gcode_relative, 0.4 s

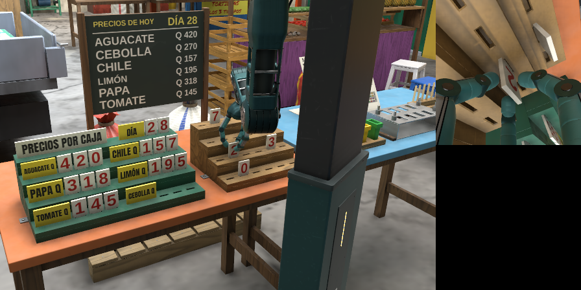R 301 -213 114, 10 24 -97, -12 97 23, 28, tips 0 -22 152, 19 11 152, -19 11 152. Base. Camera -473 965 709, 53 -75 -39, -81 -59 2

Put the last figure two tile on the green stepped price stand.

G91 G1 X0.7 Y0.0 Z-2.6 A0.1 B-0.2 C0.1 S21.0
M100 (thumb) 0.0 5.0 0.0
M100 (index) -4.2 -2.1 -0.4
M100 (middle) 3.8 -1.7 0.1
